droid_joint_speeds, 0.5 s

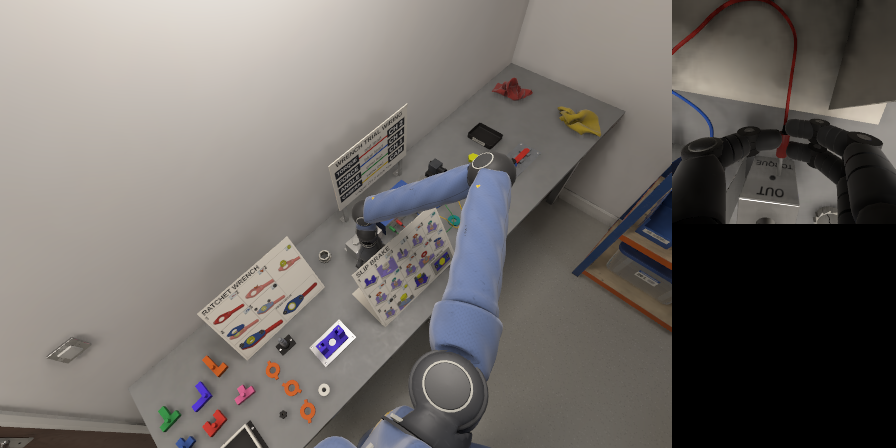R joints 84 79 -118 105 -59 -10 32, 519 -628 846, -3 -1 -100, 13 99 -1, 3, tips 0 -14 157, 15 11 158, -15 13 160. Torso joints 871. Base. Camera 105 -117 2245, 40 -35 -85, -81 -57 -14

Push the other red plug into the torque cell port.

[-0.01, 0.00, 0.00, -0.01, 0.02, 0.00, 0.02, 1.00, 0.000, 0.000, 0.000, 0.000, 0.000, 0.000, 0.000, 0.000, 0.000, 0.000, 0.000, 0.000, 0.000]
